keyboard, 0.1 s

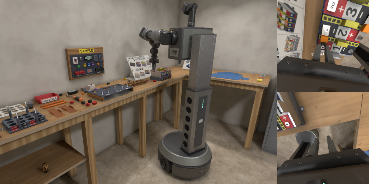R 516 288 2124, 0 100 0, 64 0 77, 27. L 184 341 2004, 0 100 0, 76 0 -64, 14. Base. Camera 1321, 0 30 95, 100 0 0

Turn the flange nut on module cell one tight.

L> q13
